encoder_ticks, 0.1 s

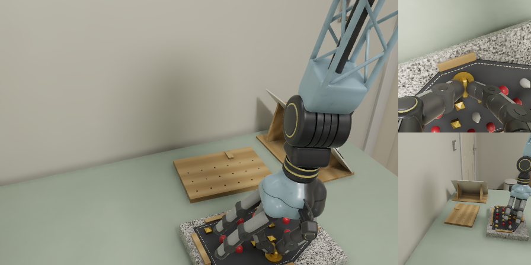R joints 27 38 8 127 8 13 -85, 548 -145 71, 7 10 -99, 55 82 12, 1, tips 0 -13 175, 30 109 168, 0 12 178, -30 109 169. Torso joints 595. Camera 204 274 640, 71 -49 -52, -57 -82 0
2356,2484,2138,3498,2144,2193,1077,1,0,-13,175,30,109,168,0,12,178,-30,109,169,595

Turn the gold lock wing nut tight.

2295,2474,2082,3522,2291,2144,1284,0,0,6,165,30,102,173,0,-21,159,-30,103,173,595
